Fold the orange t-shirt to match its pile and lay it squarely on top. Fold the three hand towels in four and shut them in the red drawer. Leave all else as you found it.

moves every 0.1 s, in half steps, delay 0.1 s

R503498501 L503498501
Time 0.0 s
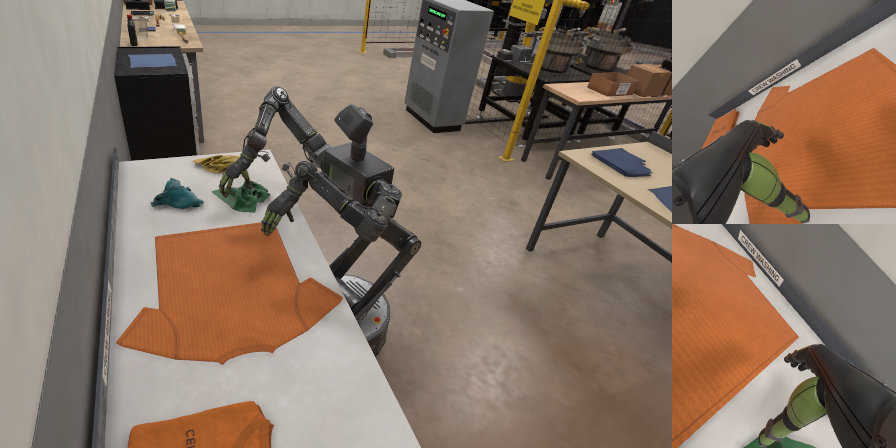C535 R416755662500600500422501438096t515488623i521606624m504606625r487607622l472604602e447686750 L465742587500600500578500563096t515512623i521394624m504394625r487393622l472396602e545718562

B499503497
B496512491
B491524482
B487536474
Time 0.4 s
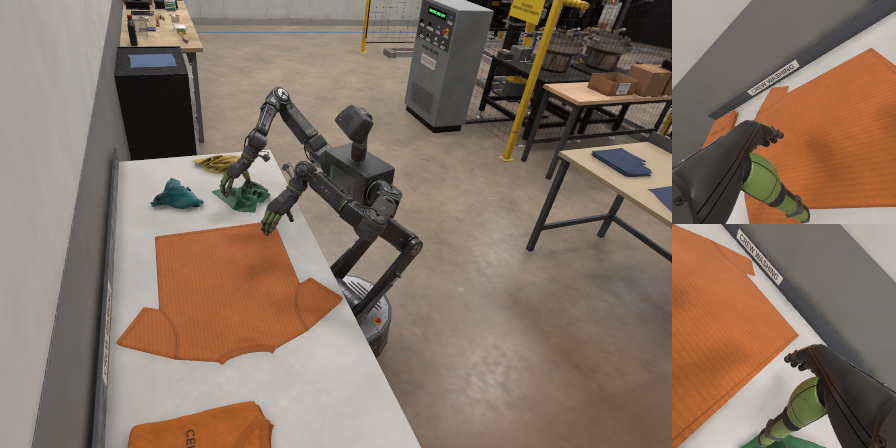C535 R417756663501600500420501439096t515488623i521606624m504606625r487607622l472604602e449686750 L465742587501600500579500561096t515512623i521394624m504394625r487393622l472396602e545718561

B484546466
B482554460
B481559457
B481561455
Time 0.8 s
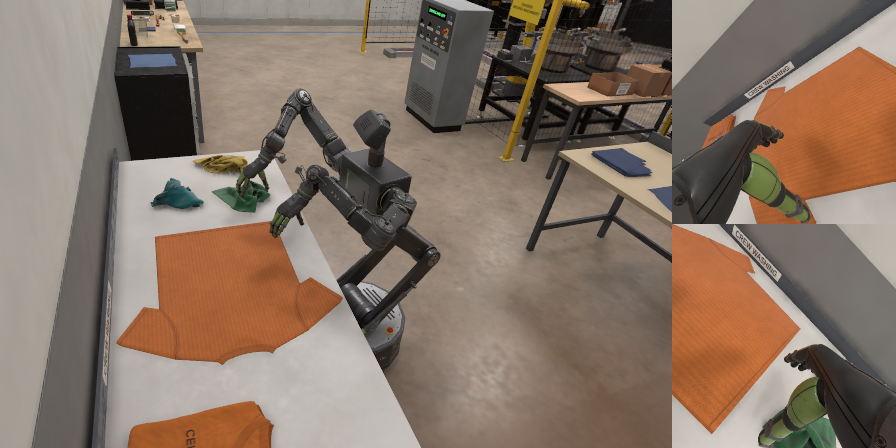C535 R435755663500600500415500448096t515488623i521606624m504606625r487607622l472604602e473686748 L475741583500600500585500552096t515512623i521394624m504394625r487393622l472396602e550718550

B481559456
B482556457
B483551462
B485544468
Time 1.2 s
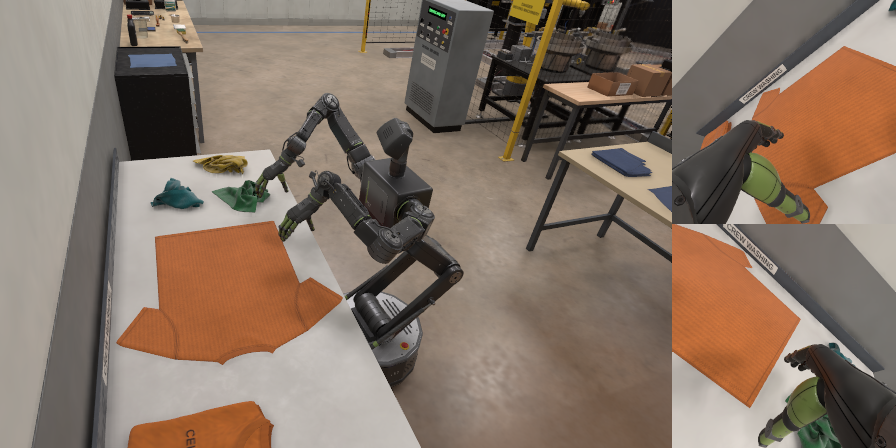C535 R455755662500600500408501460096t515488623i521606624m504606625r487607622l472604602e503686741 L483742577500600500591500541096t515512623i521394624m504394625r487393622l472396602e554718535

B489533476
B493521484
B497509492
hold
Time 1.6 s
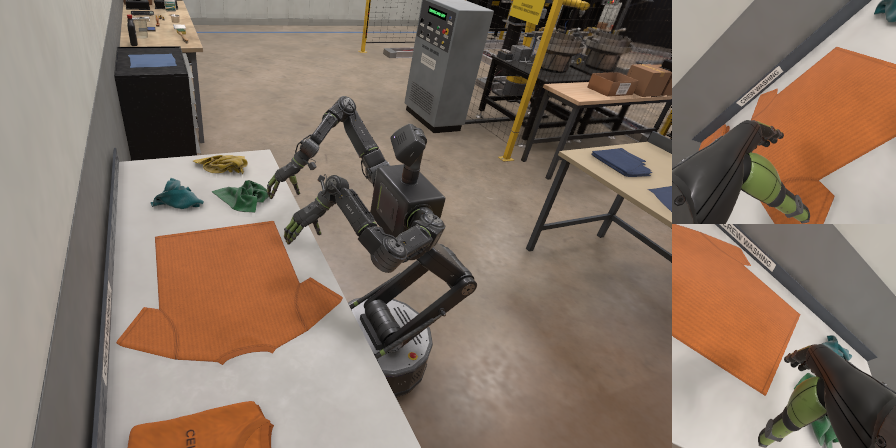C535 R465755660500600501406500466096t515488623i521606624m504606625r487607622l472604602e521686735 L488742573500600500594500535096t515512623i521394624m504394625r487393622l472396602e555718526

hold
hold
hold
hold
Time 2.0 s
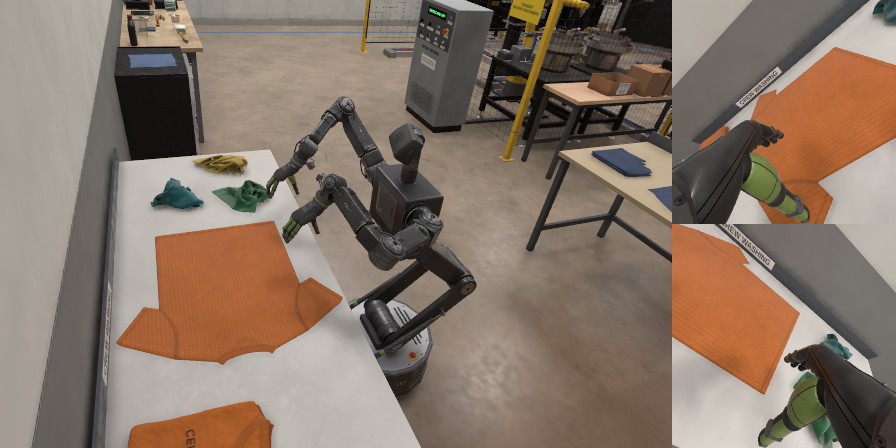C535 R464756662501600500406501466096t515488623i521606624m504606625r487607622l472604602e521686735 L487742575500600500594500535096t515512623i521394624m504394625r487393622l472396602e555718526

hold
hold
hold
R502494499 L503494501
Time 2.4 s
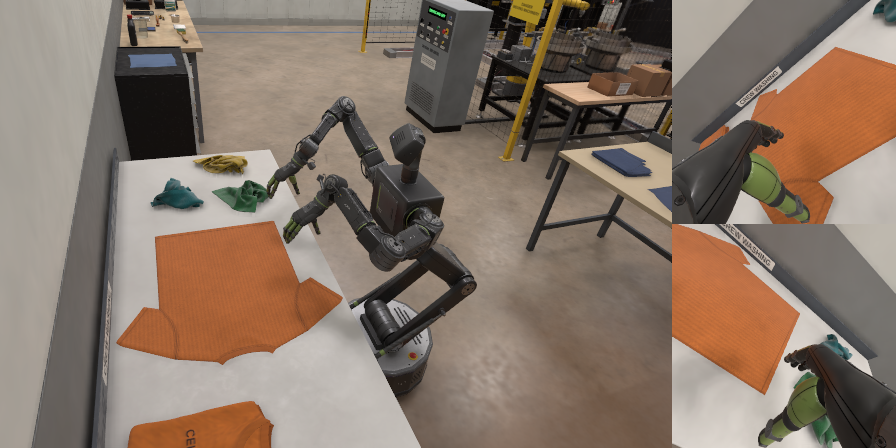C535 R464755661501600500406501466096t515488623i521606624m504606625r487607622l472604602e522686735 L487742574500600500594500535096t515512623i521394624m504394625r487393622l472396602e555718526

R502484499e500486500 L502484499e500486500
R502468499e500468500 L502468499e500470500
R503452501e500458500 L502454499e500458500
R503444501e503454501 L504446500e499452503
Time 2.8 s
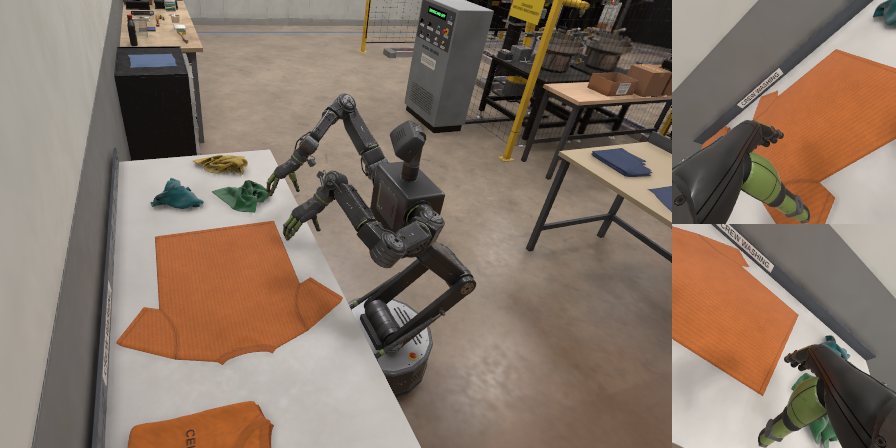C535 R464752661501600500406501466096t515488623i521606624m504606625r487607622l472604602e522683735 L487738574500600500594500535096t515512623i521394624m504394625r487393622l472396602e555715526

R502448499e502456499 L504448500e501454502
R502456499e499460498 L502456499e500460500
R502460499e498462501 L502460499e500462500
R502460499e498460501 L502460499e500460500
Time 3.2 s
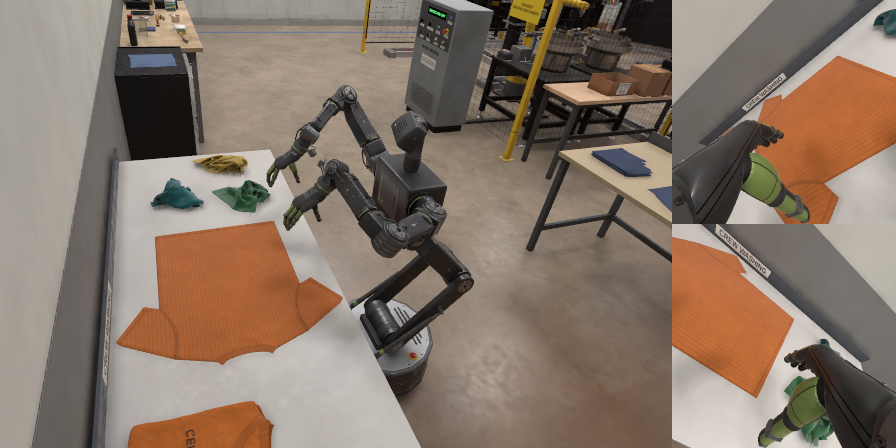C535 R464741661501600500406501466096t515488623i521606624m504606625r487607622l472604602e522674735 L487728574500600500594500535096t515512623i521394624m504394625r487393622l472396602e555705526

R503458501e500458500 L502458499e500460500
R504466500e497460499 L504466498e501464497
R504480498e495472498 L504480500e501476497
hold
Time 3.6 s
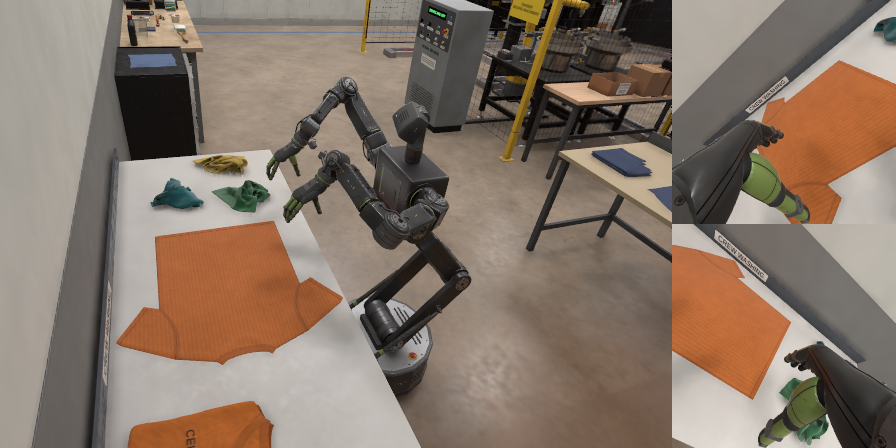C535 R464733661501600500406501466096t515488623i521606624m504606625r487607622l472604602e522665735 L487719574500600500594500535096t515512623i521394624m504394625r487393622l472396602e555696526

hold
L502498499
hold
hold
R501496502
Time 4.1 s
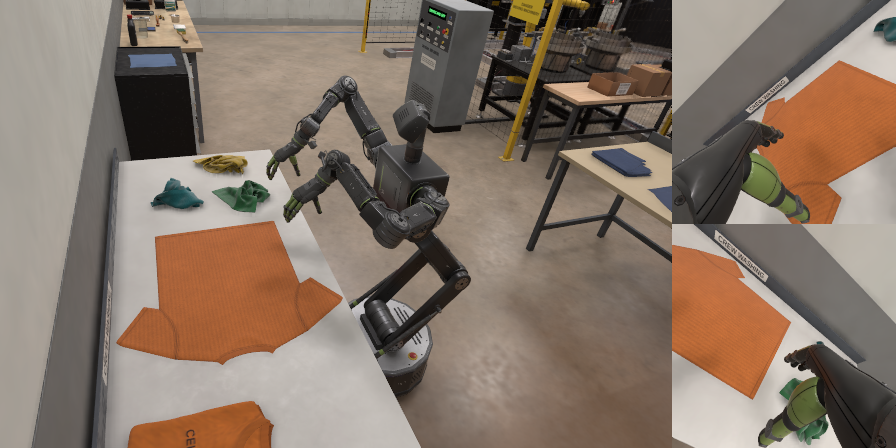C535 R464733661501600500406501466096t515488623i521606624m504606625r487607622l472604602e522663735 L487719574500600500594500535096t515512623i521394624m504394625r487393622l472396602e555695525

R500496509500502500500
R495492519499506503500
R490488531500508504500
R486486543498510505500e520506522
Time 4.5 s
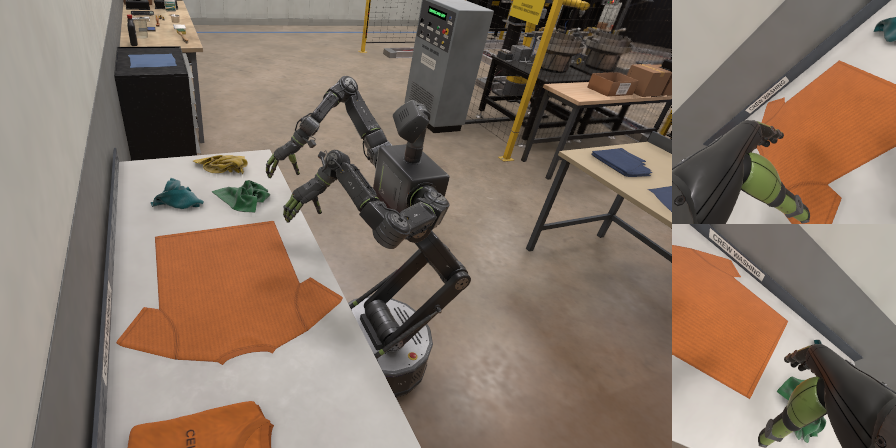C535 R463732663500600500405500468096t515488623i521606624m504606625r487607622l472604602e522664737 L487719574500600500594500535096t515512623i521394624m504394625r487393622l472396602e555695525

R483486556497514503500e525508528
R482486565496518506500e528516534
R482488573496520506500e530522539
R484492579495520504500e533526540
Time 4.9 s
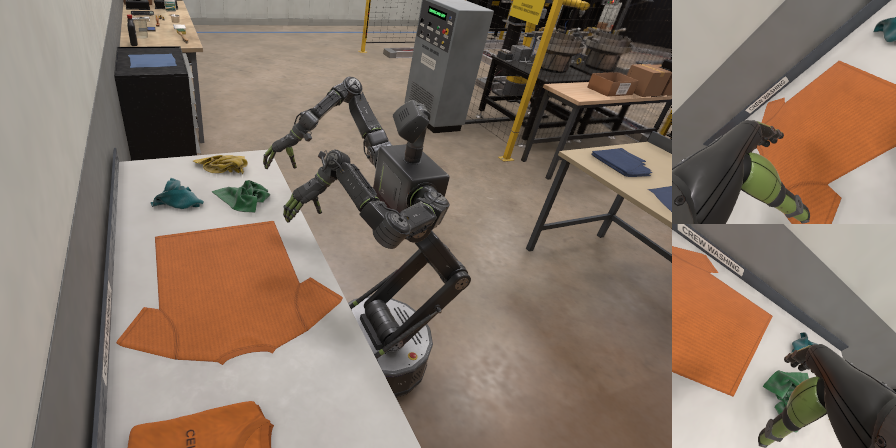C535 R458730676496600497402495479096t515488623i521606624m504606625r487607622l472604602e528667743 L487719574500600500594500535096t515512623i521394624m504394625r487393622l472396602e555695525

R486496583493520503500e535534544
R491502583492522501500
R492510582492522501500
R496522576491520500500
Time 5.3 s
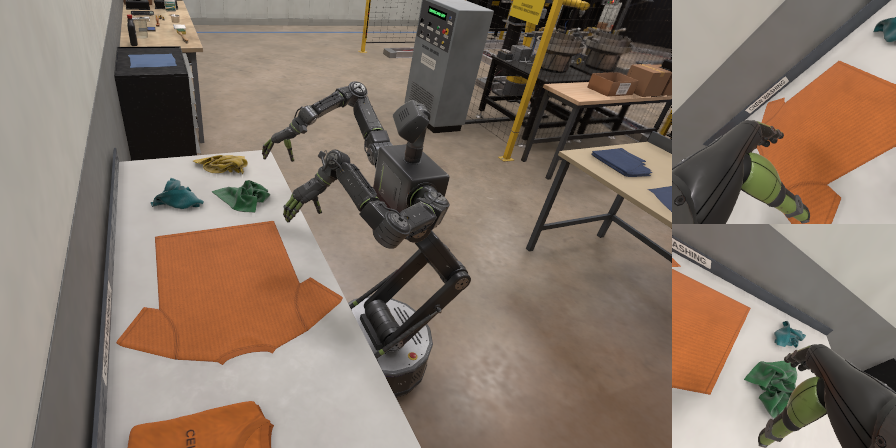C535 R455730694493599492400493495096t515488623i521606624m504606625r487607622l472604602e535675753 L487719574500600500594500535096t515512623i521394624m504394625r487393622l472396602e555695525

R498532564488516499500
R498538551489514496500e514566531
R500546535489510494500e505572526
R499554518488506492500e496578521
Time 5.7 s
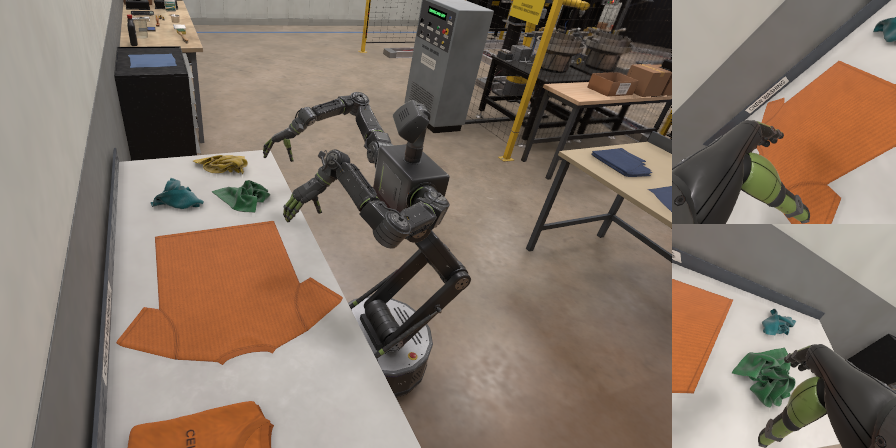C535 R454738706494599484400495507096t515488623i521606624m504606625r487607622l472604602e539689762 L487719575500600500594500535096t515512623i521394624m504394625r487393622l472396602e555695525

R497556499488502492500e483580512
R496556480490498493500e476580506
R495554463493494494500e464574498
R493548449495490493500
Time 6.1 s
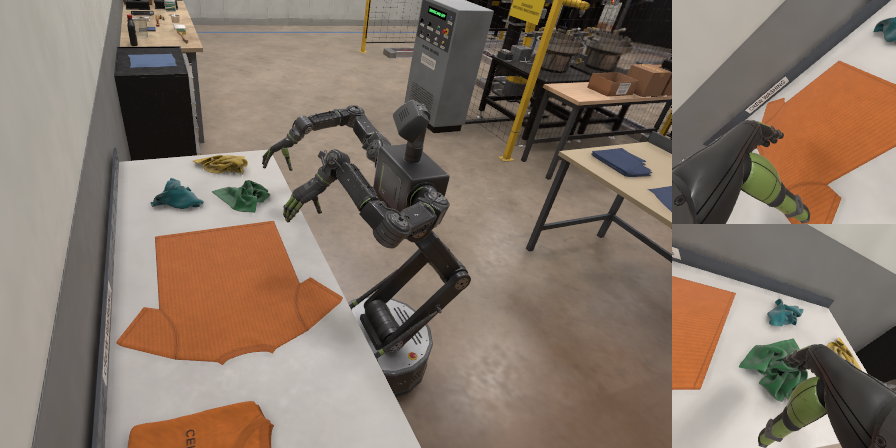C535 R453750705500597475400501508096t515488623i521606624m504606625r487607622l472604602e537706765 L487719575500600500594500535096t515512623i521394624m504394625r487393622l472396602e555695525

R492544438498488495500e450560481
R493536429500484496500e445550474
R494526422504482498500e442534469
R493518420506480499500e441524465
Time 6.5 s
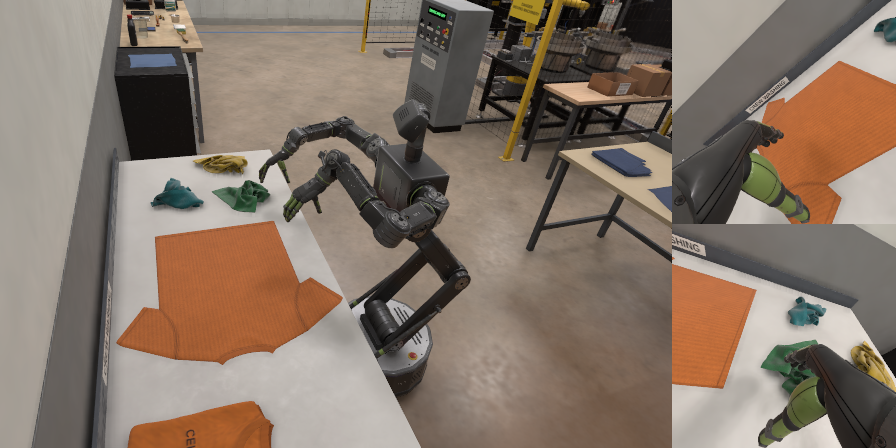C535 R451759691506597475400506497096t515488623i521606624m504606625r487607622l472604602e527719761 L487719574500600500594500535096t515512623i521394624m504394625r487393622l472396602e555695525

R496510421508480503500e444516463
R498504426511480504500e445506459
R498500431511480506500e450500461
R497496438511482506500e455494463
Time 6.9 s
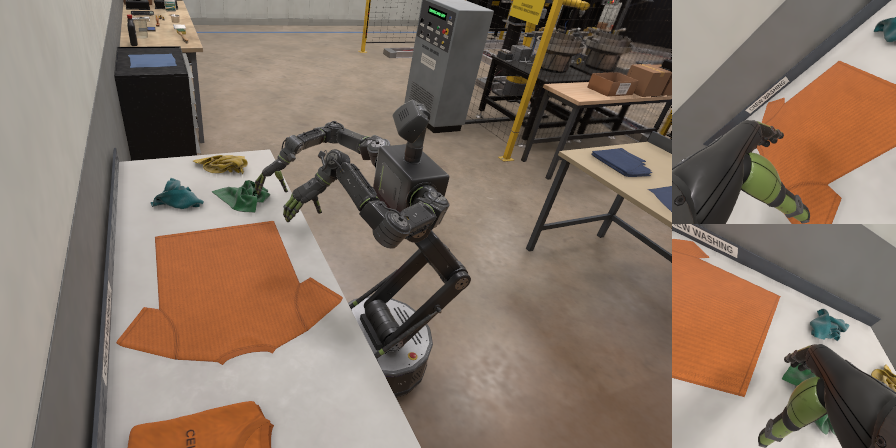C535 R450762674508598483402505482096t515488623i521606624m504606625r487607622l472604602e514722752 L487719574500600500594500535096t515512623i521394624m504394625r487393622l472396602e555695525

R499494444513484505500e458488464
R499492452514486507500e463486466
R499490459512488508500e469488470
R500488465510490509500e476486476
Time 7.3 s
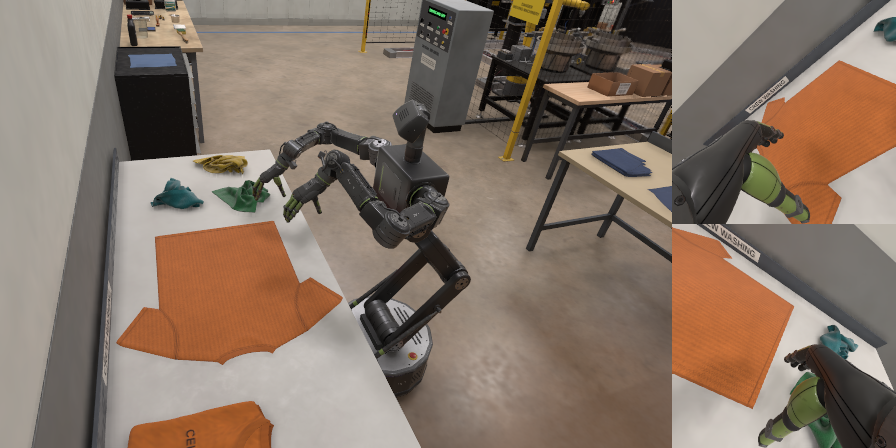C535 R449761664505600493404502471096t515488623i521606624m504606625r487607622l472604602e505720744 L487719574500600500594500535096t515512623i521394624m504394625r487393622l472396602e555695525

R501490473510492507500e480484478
R501492482506494504500e486486484
R501494488505496502500e489492490
R501494493503498503500
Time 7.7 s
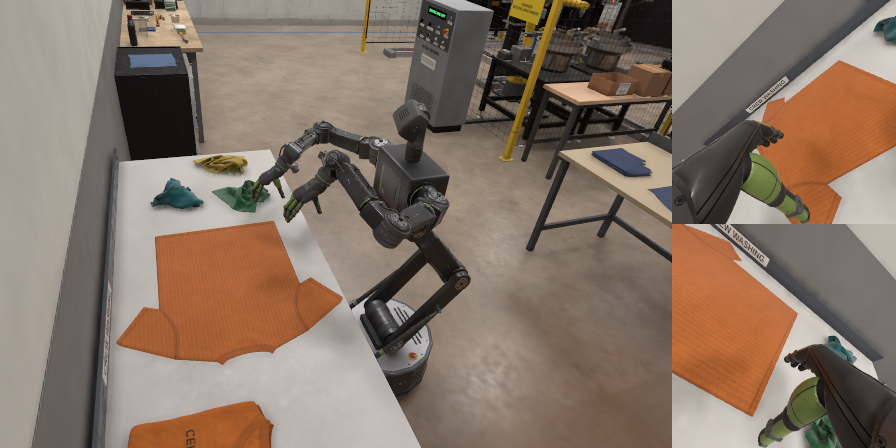C535 R449760659501600499406501466096t515488623i521606624m504606625r487607622l472604602e501717740 L487719574500600500594500535096t515512623i521394624m504394625r487393622l472396602e555695525

hold
hold
hold
hold
hold
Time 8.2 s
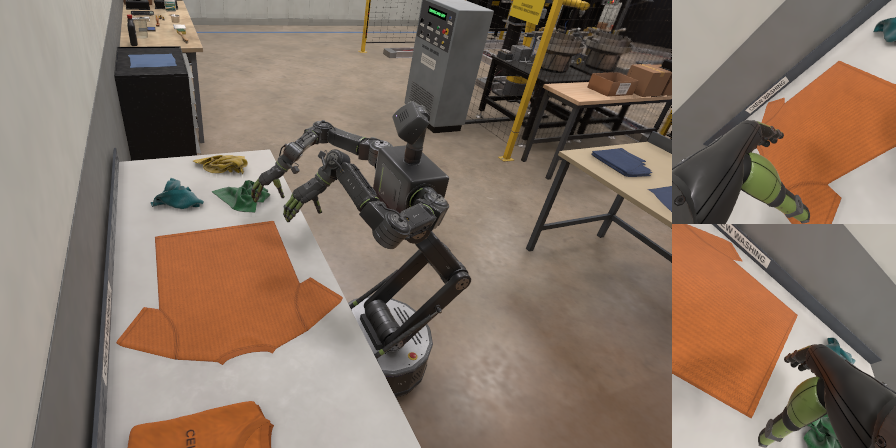C535 R449760658500600500406500465096t515488623i521606624m504606625r487607622l472604602e500717739 L487719574500600500594500535096t515512623i521394624m504394625r487393622l472396602e555696526

hold
R504496498
hold
R504496498
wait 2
L512512493t500499500i500501500m500501500r500501500l500501500
L521526482t500495502i500503501r500504500l500503502
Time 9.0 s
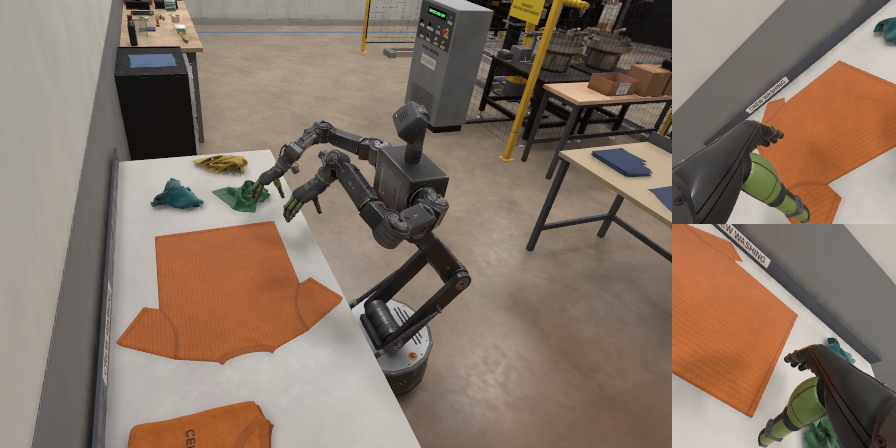C535 R449760658500600500406500465096t515488623i521606624m504606625r487607622l472604602e500717739 L487719574500600500594500535096t515512623i521394624m504394625r487393622l472396602e555696526

L531542471t500497501i500503501m500504500
L540554463t500495501i500505501m500505500r500505500
L544560461m500505500l500503501
L544562461t500495501i500503501m500501500r500505500l500504502
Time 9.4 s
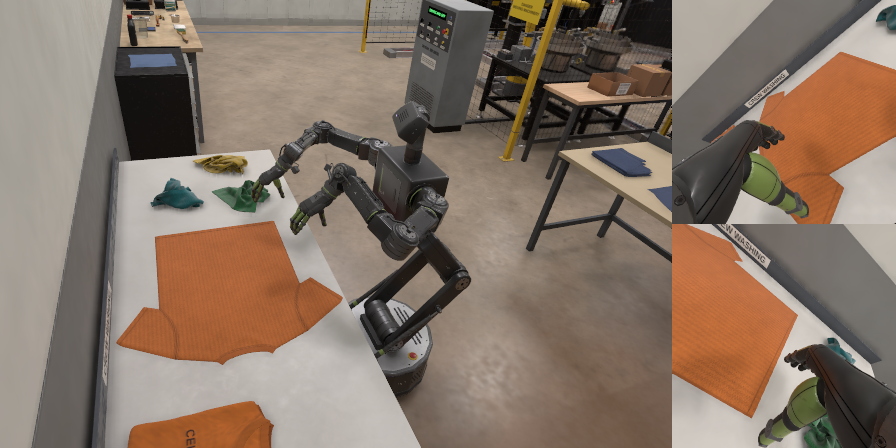C535 R449760658500600500406500465096t515488623i521606624m504606625r487607622l472604602e500717739 L494730568500600500594500535093t515507625i521400626m504398625r488399622l472399604e562702520

L544560461t500484502i500508501m500503500r500504500
L544560461t500496500i500504500m500505500r500505500l500503502
L542560462i500501499r500504500l500501500
L542560462t500504498i500499499m500505500r500505500l501502501
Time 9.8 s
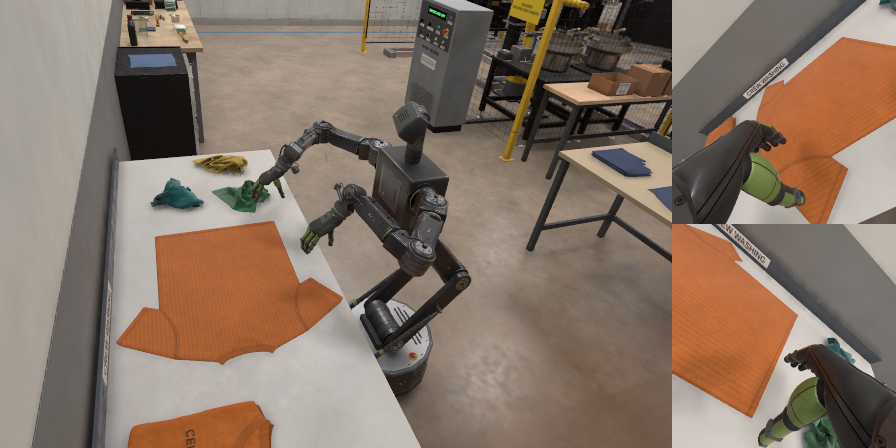C535 R449759658500600500406500465096t515488623i521606624m504606625r487607622l472604602e500717739 L503743560500600500594500535078t515497626i521406626m504403625r488404622l472403606e575710513

L542560462t500500499i500502499m500505500r500504500l500504502
L541558464t500497500i500503500m500505500r500504500l500503501e570516485
L535548469t500496500i500504500m500504500l500503501
L526532480t500494500m500501500
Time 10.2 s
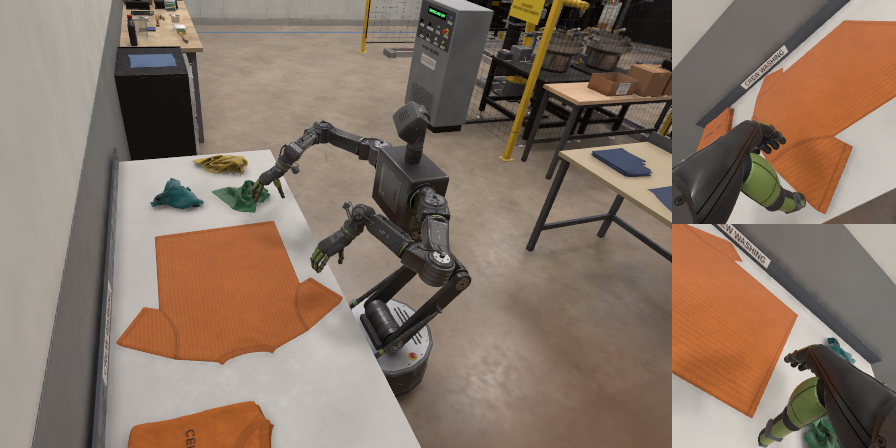C535 R449759658500600500406500465096t515488623i521606624m504606625r487607622l472604602e500717739 L512756552500600500594500535075t515498625i521407625m504409625r488409622l472408608e590716509

L513516490t500487500i500506500m500503500
Lt500497500i500501500m500502500
Lt500503500m500501500
hold
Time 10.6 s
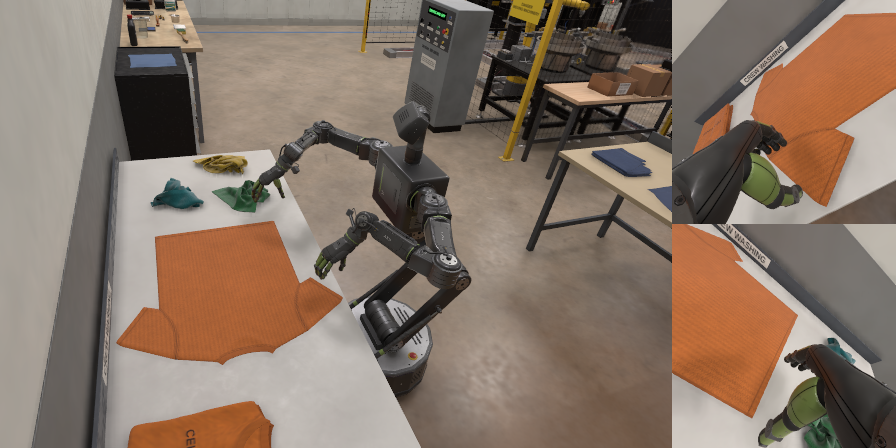C535 R449760658500600500406500465096t515488623i521606624m504606625r487607622l472604602e500717739 L514760550500600500594500535063t515490625i521412626m504411625r488410622l473408608e596717508

Lm500499500
Lt500502500
L503496501
L504496500
hold
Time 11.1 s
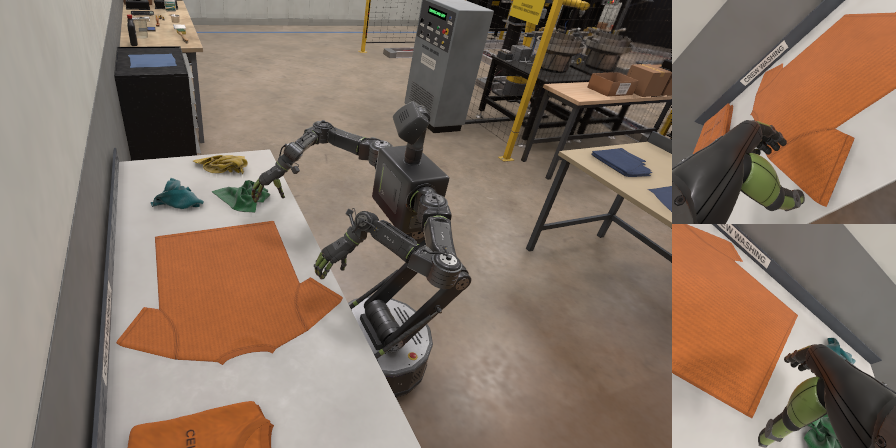C535 R449760658500600500406500465096t515488623i521606624m504606625r487607622l472604602e500717739 L514759550500600500594500535070t515495625i521411626m504411625r488410622l473408608e596717508

hold
L501498502
hold
R503504501t500503501i500499500m500499500r500497500l500498501 L503504501t500498500i500501500m500501500r500501500l500501501
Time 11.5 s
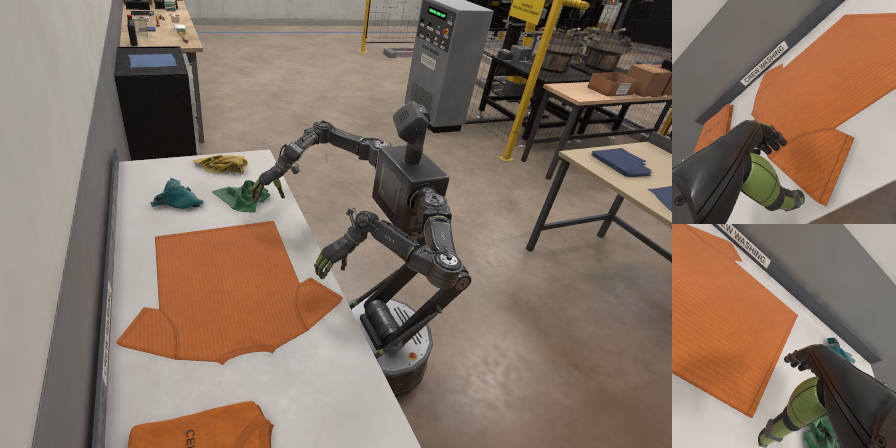C535 R449759658500600500406500465096t515488623i521606624m504606625r487607622l472604602e500717739 L515759550500600500594500535070t515496625i521411626m504411625r488410622l473408608e596717508

R502514499t500510503i500495502m500497501 L504514500t500493500i500503500m500502500
R500528500t500505501i500493501m500495500r500495500l500497502 L506530499t500497500i500501500m500501500r500504500l500503501
R499542498t500505501i500494501r500495500 L506542499t500487500i500507500m500505500r500503500
R499552498i500495500m500489500r500489500l500494503 L506550499t500499500i500504500r500505500l500503500
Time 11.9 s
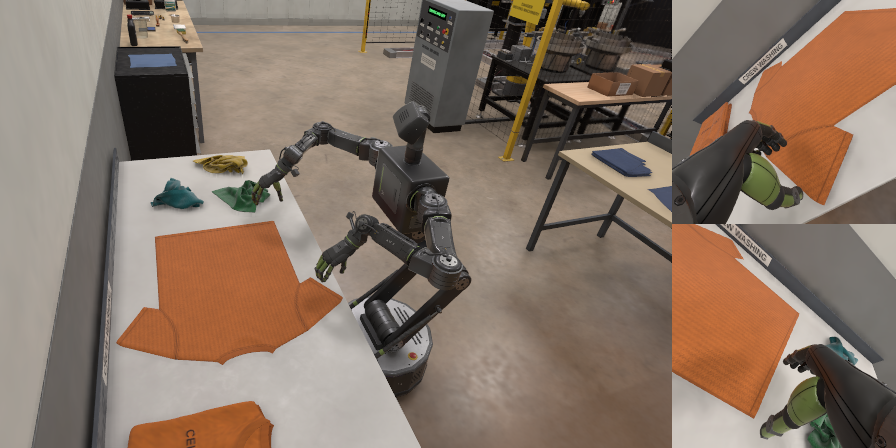C535 R449764658500600500406500465091t515495625i521599626m504602626r488602622l472602604e500718738 L515764550500600500594500535064t515491625i521412626m504412625r488412622l473412610e597718508

R499552498t500503500i500496500m500490500r500495500l501492504 L506552499i500500499m500501500l500501499
R499552498t500510500i500489500m500488500r500489500l501492504 L507554501501500502500t500493499i500504500m500503500r500505500l499502499
R499552498m500496500r500495500l500492503 L509554500t500499500i500503500m500503500r500503500l499498499
R499552498t500508500i500490500m500489500r500488500l500489502 L508552499t500493499i500505500r500504500l499503498
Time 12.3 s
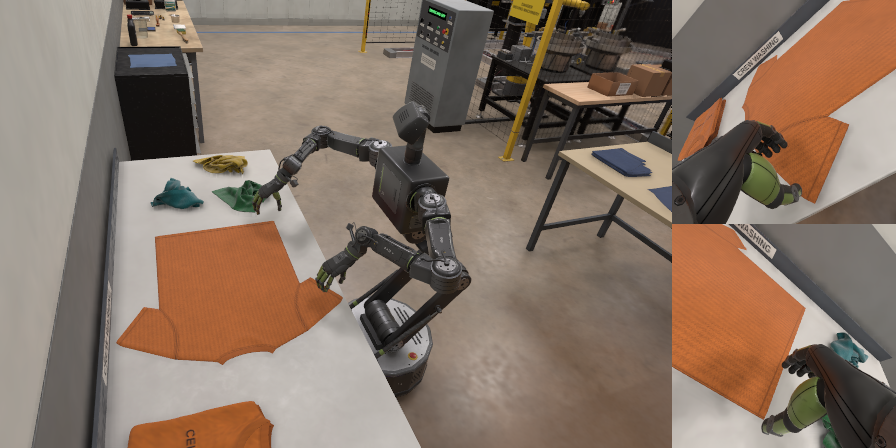C535 R448776657500600500406500465073t515502625i521590626m504590626r488591622l473593608e500722738 L516776550500600500594500535053t515485624i521417625m504416625r488418622l473417610e598722509

R499552498t500508500i500497500m500495500r500495500l500495501 L506550499t500501500i500503500m500504500l500501499
R499546498t500508500i500491500m500490500r500490500l500494499e497514493 L504546500t500497500m500501500r500503500l500504500
R497536499t500507500i500496500m500495500r500495500e498510495 L504536500500502500500t500491499i500505500m500503500l500502500
R500520500t500506499i500496499m500495499r500495500l499498498e498506496 L504522500t500498500i500501500m500501500
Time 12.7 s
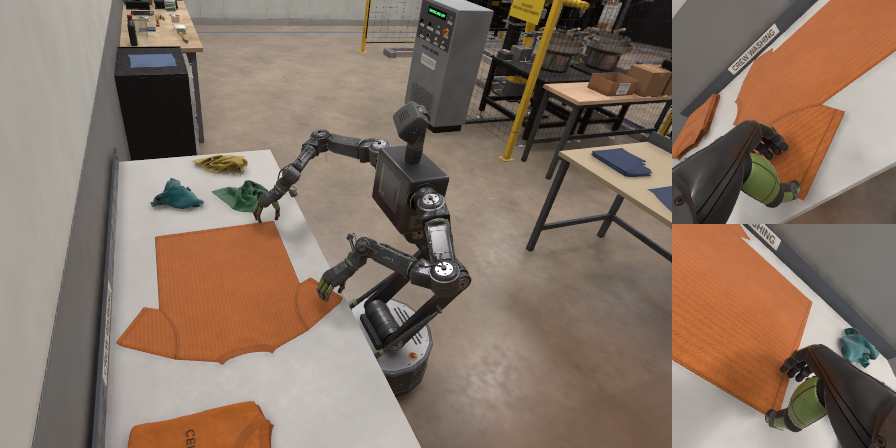C535 R448786657500600500406500465057t515510625i521583626m504583626r488583622l473582611e500727736 L517786549500600500594500535048t515483624i521421625m504420625r488421622l473418609e599725509

R503508501t500502499i500498499 Lt500503500m500503500
Rt500500499i500499500m500499500 Li500499500
Rt500504499i500496500m500498500
Rt500500501i500500501m500501500
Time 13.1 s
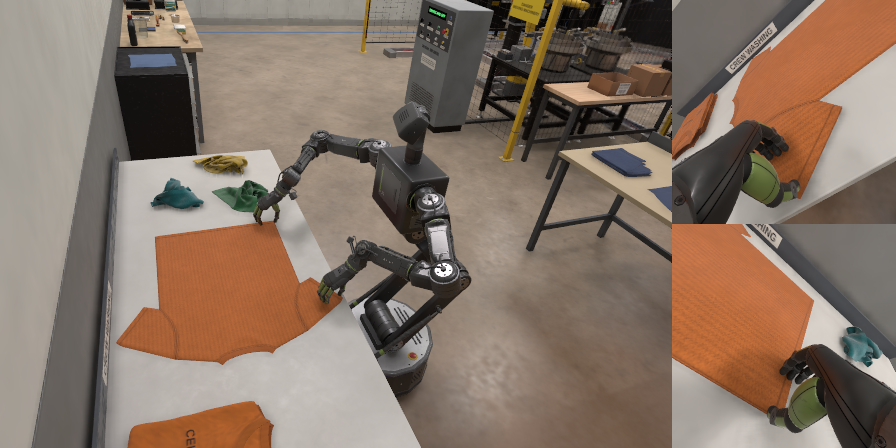C535 R448789657500600500406500465048t515515624i521578625m504578625r488578622l472580609e500727736 L517789549500600500594500534045t515482624i521423625m504422625r488422622l473420609e599726509

Rt500505500i500498500m500499500
Rt500499500i500501500m500501500
R501498502
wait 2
R500498500m500499500
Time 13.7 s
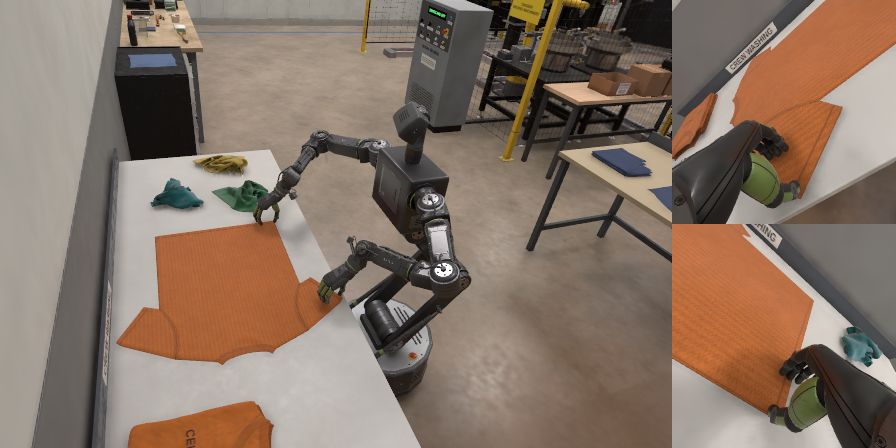C535 R447789657500600500406500465046t515516624i521577625m504578625r488578622l472580609e500727736 L517789549500600500594500534046t515483624i521423625m504423625r488422622l473420609e599726509

hold
L503500501
R503504501 L503506501
R503510501 L502510499
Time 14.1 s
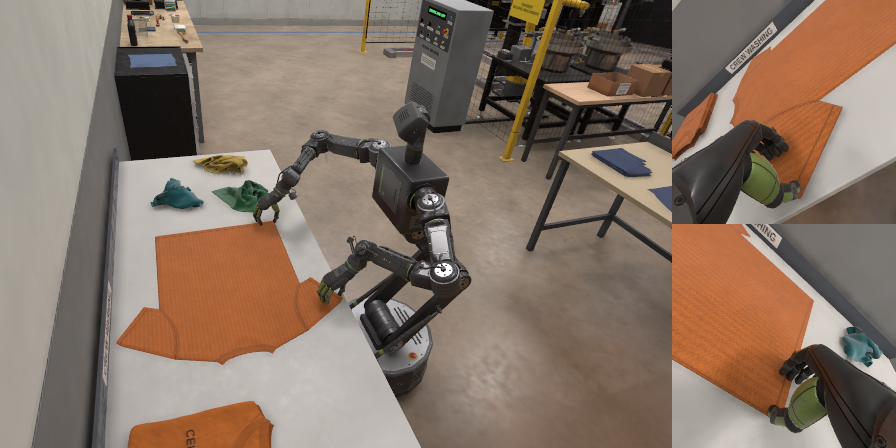C535 R447789657500600500406500465046t515516624i521577625m504577625r488578622l472580609e500727736 L517789549500600500594500534046t515483624i521423625m504423625r488422622l473420609e599726509

L500508500
hold
hold
hold
R501502502 L503500501
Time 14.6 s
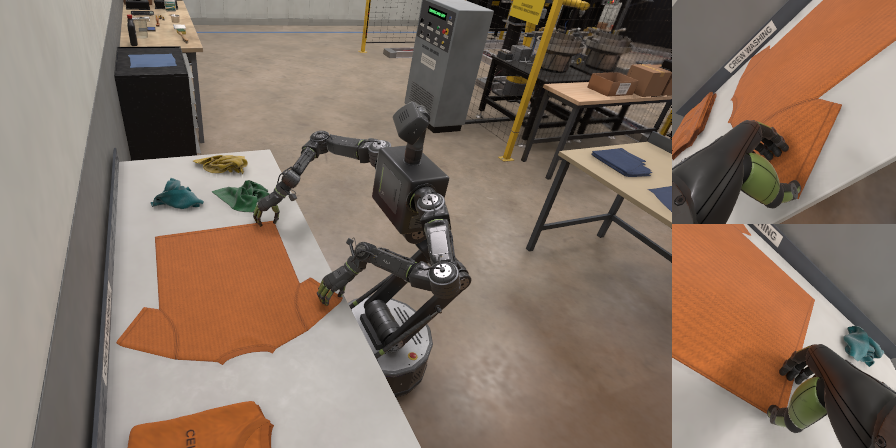C535 R447790657500600500406500465046t515516624i521577625m504577625r488578622l472580609e500728736 L517791549500600500594500534046t515483624i521423625m504423625r488422622l473420609e599727509

R501504502 L503502501
hold
hold
hold
R502502499 L501502502
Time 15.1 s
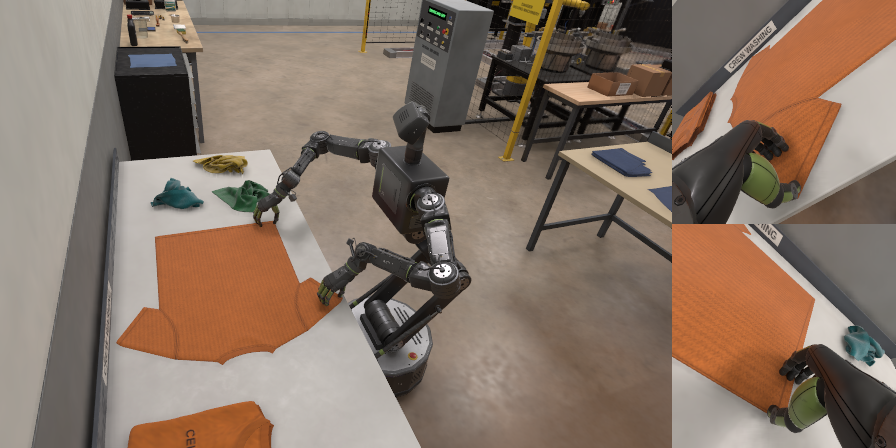C535 R447791657500600500406500465046t515516624i521577625m504577625r488578622l472580609e500728736 L517791549500600500594500534046t515483624i521423625m504423625r488422622l473420609e599727509

R502504499 L501506502
hold
hold
R503506501 L502504499m499499500
R503508501m500501501
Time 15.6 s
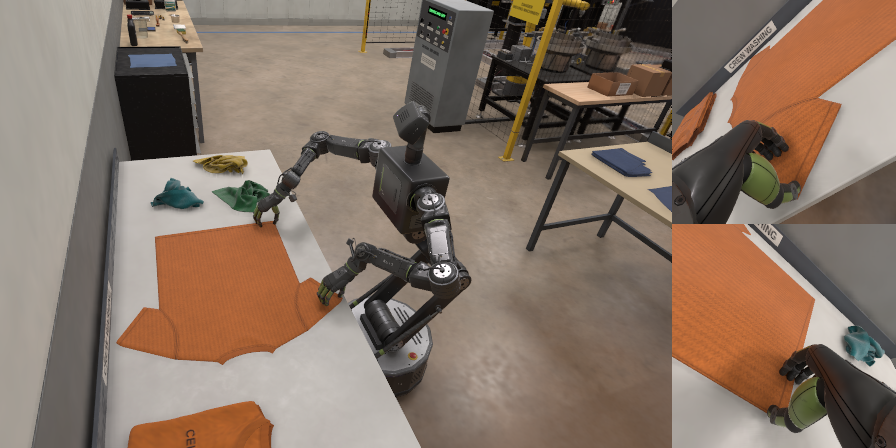C535 R447792657500600500406500465046t515516624i521577625m504577625r488578622l472580609e499729736 L517791549500600500594500534046t515484624i521423625m504423625r488422622l473420609e599727509

hold
hold
Rt500504500i500498500m500499500r500494500l500494500 Lt500497500i500502500m501500500r500506500l500505500
Rt501512499i500494500m500498500 Lt501489499i500506500m501503500
Rt501519497i500490499m500495499r500495500 Lt501482497i500509499m500505499
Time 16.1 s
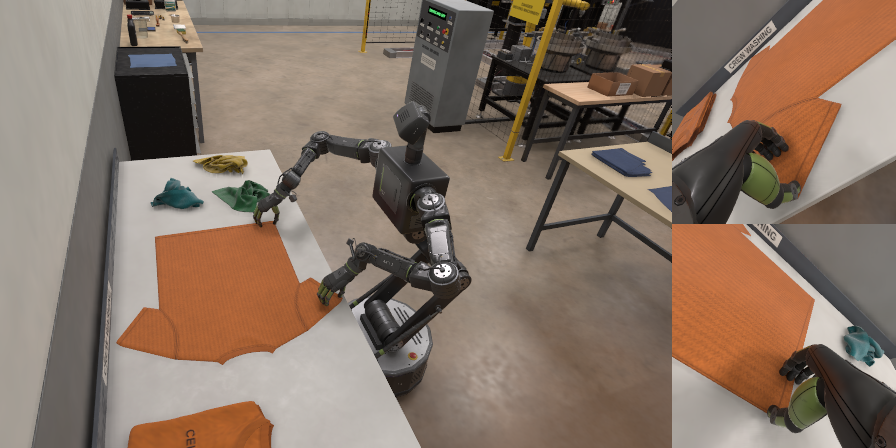C535 R447792657499600500406499465045t515516624i521577625m504577625r488577622l472579609e500729736 L517791549500600500594500534046t515483624i521423625m504423625r488423622l473421609e599727509

Rt501517496i500490498m500494499r500497500l500497500 Lt501482496i500510498m500505499r500503500l500503500
Rt501513497i500490498m500493499r500495500l500495500 L503504501t501485496i500510498m500506499r500504500l500504500
Rt500503500i500495499m500496500r500494500l500494500 Lt500495499i500506499r500505500l500505500
Rt499497502i500499501m500498501 Lt500502502i500502501m500503501r500505500l500505500
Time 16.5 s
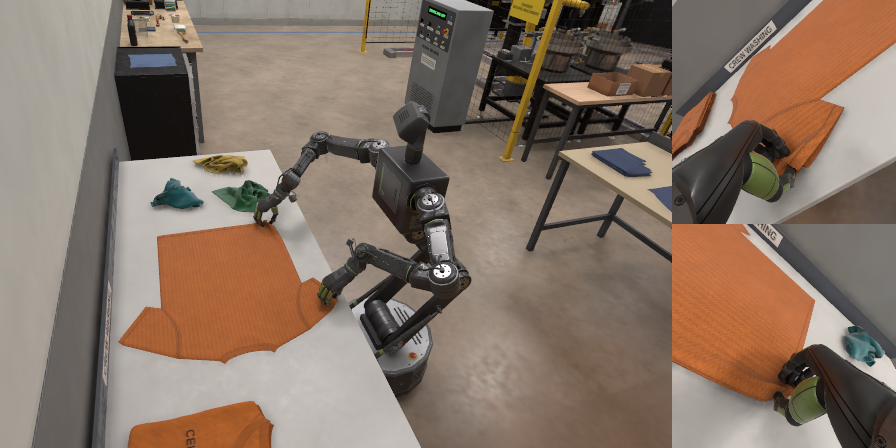C535 R447792657499600500406499465018t516536621i521567624m504570624r488570622l472572609e500729736 L517792549500600500594501534018t516464620i521433624m504429624r488429622l472427609e599727509

Rt499495502r500497500l500497500 Lt499506503
Rt499494502i500501501r500500499l501500500 Lt499506502i500498501m500500501r500501500l500501500
Rt499493502i500504501m500502501r500501500 Lt499507502i500497501m500498501
Rt499492502i500503501m500500501r500503500l500503500 Lt499509502m500500501r500498500l500498500
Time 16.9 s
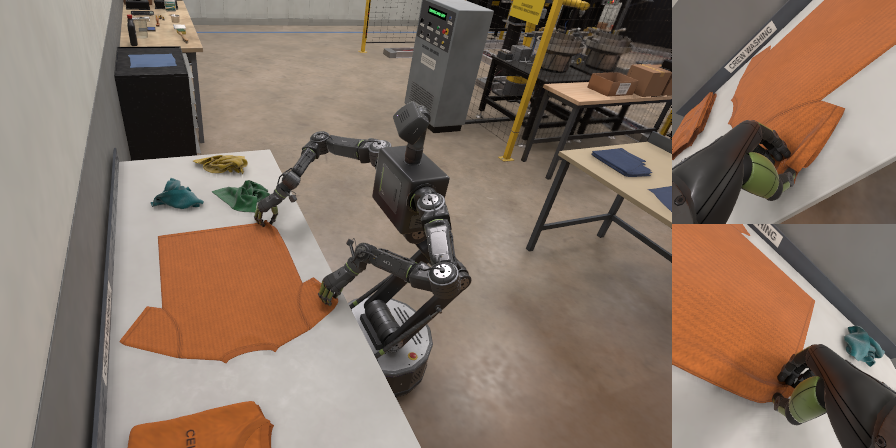C535 R447792657499600500406499465019t515532623i521566624m504568624r488566622l472568609e500729736 L517791549499600500594501534019t516467622i521434625m504432624r488434622l472432609e599727509

Rt500496501i500500501m500498501r500500501l499500500 Lt500505502i500500501m500503501r499500500l500501500
Rt501504499i500499500m500500501r500497500l500498500 Lt500497500i500502500m500501500r500503500l500503500
Rt501512497i500495499m500499499l500496500 Lt501488497i500506498m500502499r500504500l500504500
Rt501516496i500493498m500498499 Lt501486496i500507498m500503499r500504500l500504500
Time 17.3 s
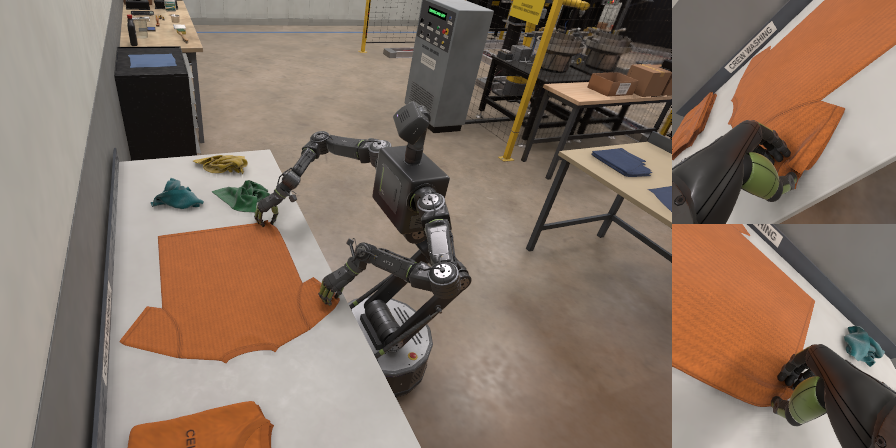C535 R447792657499600500406499465023t515529624i521566625m504567625r488566622l472568609e500729736 L517791549499600500594501534023t515471624i521434625m504433625r487434622l472432609e599727509

Rt501514496i500493498m500497499 Lt501488496i500507498
Rt502515494i500491497m500495499r500498500l500499500 Lt501489496i500507498m500503499
Rt502515493i500491497m500495499l500498500 Lt501488496i500508498m500504499r500502500l500501500
Rt502515493i500489497m500495499r500498500 Lt502486494i500509497m500504499l500501500
